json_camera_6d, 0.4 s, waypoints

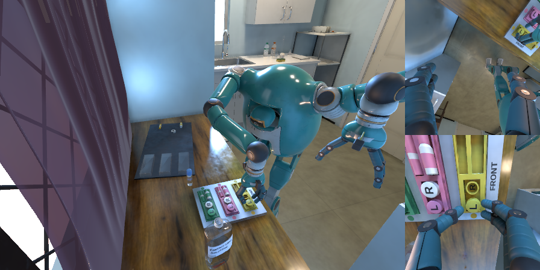R 189 257 779, 2 85 53, 97 -15 21, 31, tips 0 -25 145, 12 23 146, -12 23 146. L 418 95 565, 2 85 53, -68 -37 63, 126, tips 0 75 145, 12 -74 147, -12 -74 147. Base. Camera 689, -2 -85 -53
{"right": {"position": [0.189, 0.257, 0.779], "rotation": [-0.261, -0.505, 0.823, 0.965, -0.153, 0.212], "gripper": 0.031, "thumb": [0.000, -0.025, 0.145], "index": [0.012, 0.023, 0.146], "middle": [-0.012, 0.023, 0.146]}, "left": {"position": [0.418, 0.095, 0.565], "rotation": [-0.732, 0.370, -0.572, -0.681, -0.374, 0.629], "gripper": 0.126, "thumb": [0.000, 0.075, 0.145], "index": [0.012, -0.074, 0.147], "middle": [-0.012, -0.074, 0.147]}, "base": [0.000, 0.000, 0.000]}

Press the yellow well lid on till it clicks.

{"right": {"position": [0.179, 0.258, 0.776], "rotation": [-0.260, -0.505, 0.823, 0.965, -0.152, 0.211], "gripper": 0.031, "thumb": [0.000, -0.025, 0.145], "index": [0.012, 0.024, 0.146], "middle": [-0.012, 0.022, 0.146]}, "left": {"position": [0.418, 0.095, 0.565], "rotation": [-0.732, 0.370, -0.572, -0.681, -0.374, 0.629], "gripper": 0.126, "thumb": [0.000, 0.075, 0.145], "index": [0.012, -0.074, 0.147], "middle": [-0.012, -0.074, 0.147]}, "base": [0.000, 0.000, 0.000]}
